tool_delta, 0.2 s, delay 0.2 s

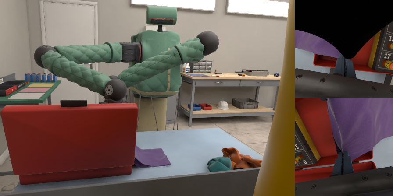R -139 376 841, -10 99 -9, 97 12 21, 2. L -167 377 967, -5 95 -31, -97 -12 -21, 3. Base. Camera 504, 1 22 97, 100 -4 0

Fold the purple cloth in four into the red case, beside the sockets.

R499455504511499499499 L500545504490500497498 B500500500
